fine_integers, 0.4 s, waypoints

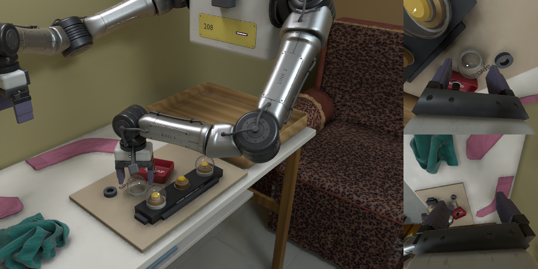R 645 -214 282, 0 0 -100, 0 -100 0, 94. L 441 -25 63, 0 0 -100, 63 -78 0, 70. Base. Camera 990 679 683, -67 -57 -48, -65 76 1
64523,-21381,28204,31410,-1,3,9400,44128,-2545,6307,-29573,-10504,41,7011,0,0,0

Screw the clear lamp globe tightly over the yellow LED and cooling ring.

64522,-21380,28205,31411,1,4,9400,44181,-2554,4133,-29592,-10514,20,7011,-4,-1,0
